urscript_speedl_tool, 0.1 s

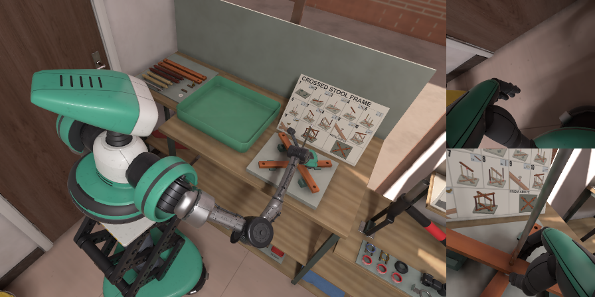R 397 907 742, -9 94 34, 96 0 28, 24, tips 15 23 124, 23 62 125, 7 62 126, -10 43 56, -22 42 51. L -575 1508 725, 40 88 -26, 87 -45 -19, 96, tips 15 12 123, 21 -106 124, 4 -106 125, -13 -107 122, -28 -104 102. Base. Camera 1829, 4 75 66, 100 -6 0

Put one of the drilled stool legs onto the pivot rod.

speedl(in_tool([0.003, -0.016, 0.000, 0.00, 0.00, 0.00]), a=5) # right
rq_move(231) # right
set_thumb([0.000, 0.000, 0.000]) # right
set_index([0.000, 0.000, 0.000]) # right
set_middle([0.000, 0.000, 0.000]) # right
set_ring([0.000, 0.000, 0.000]) # right
set_little([0.000, 0.000, 0.000]) # right
speedl(in_tool([0.000, 0.000, 0.000, 0.00, 0.00, 0.00]), a=5) # left
rq_move(0) # left
set_thumb([0.000, 0.000, 0.000]) # left
set_index([0.000, 0.000, 0.000]) # left
set_middle([0.000, 0.000, 0.000]) # left
set_ring([0.000, 0.000, 0.000]) # left
set_little([0.000, 0.000, 0.000]) # left
set_base([0.000, 0.000, 0.00])
